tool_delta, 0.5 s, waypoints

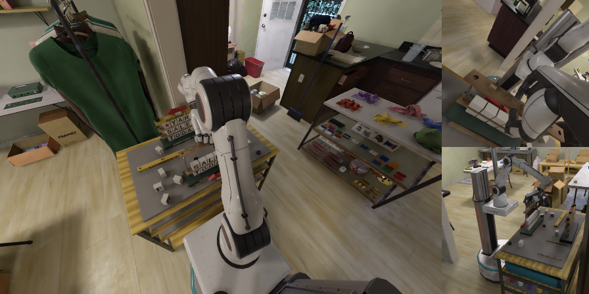R -51 563 523, -1 100 -3, 53 -2 -85, 13, tips 25 43 154, 25 91 156, 9 64 89, -14 60 80, -31 59 72. Base. Head -32 49. Camera 804, 0 75 66, 100 0 0

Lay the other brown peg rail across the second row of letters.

R501500514501501499487t502519492i503481492m500500500r500500500l501500501 B500501500
